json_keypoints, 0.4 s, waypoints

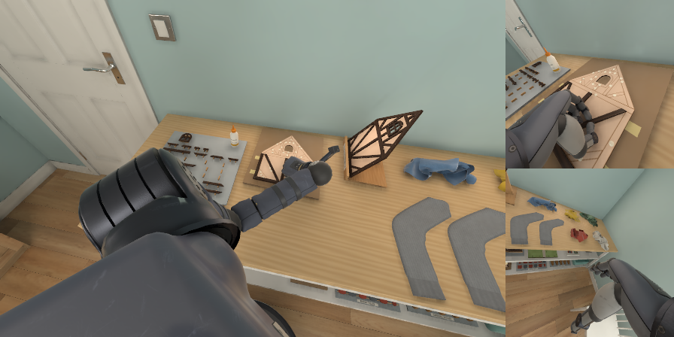R 324 -487 409, 0 0 -100, 100 0 0, 96, tips 15 -12 123, 21 106 124, 4 106 125, -13 107 122, -28 104 102. L 536 383 12, 36 10 -93, 15 -99 -5, 0, tips 18 -35 106, 19 -55 108, 7 -43 69, -10 -41 61, -21 -40 55. Base. Head 55 50. Camera 94 62 652, 37 52 -77, 82 -58 0
{"right": {"points": [324.0, -487.3, 529.0, 266.0, -487.3, 409.0, 382.0, -487.3, 409.0], "thumb": [14.9, -12.0, 123.1], "index": [21.1, 105.6, 124.2], "middle": [3.9, 106.3, 125.3], "ring": [-12.6, 106.7, 121.6], "little": [-28.2, 104.4, 102.2]}, "left": {"points": [493.9, 370.3, 123.8, 538.0, 372.8, 11.8, 535.0, 392.6, 12.8], "thumb": [18.0, -34.8, 105.8], "index": [18.8, -55.2, 108.1], "middle": [6.8, -43.3, 68.7], "ring": [-9.6, -40.9, 60.5], "little": [-21.4, -40.2, 55.1]}, "base": [0.0, 0.0, 0.000], "head": [0.956, 0.874]}

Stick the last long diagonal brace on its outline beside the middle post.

{"right": {"points": [324.3, -486.8, 529.1, 266.3, -486.9, 409.2, 382.3, -486.8, 409.1]}, "left": {"points": [494.2, 370.4, 122.7, 539.0, 367.6, 10.4, 534.5, 397.9, 12.1], "thumb": [17.1, -27.1, 106.9], "index": [17.8, -63.5, 108.0], "middle": [6.8, -43.3, 71.7], "ring": [-9.6, -40.9, 62.5], "little": [-21.4, -39.2, 57.1]}, "head": [0.955, 0.873]}
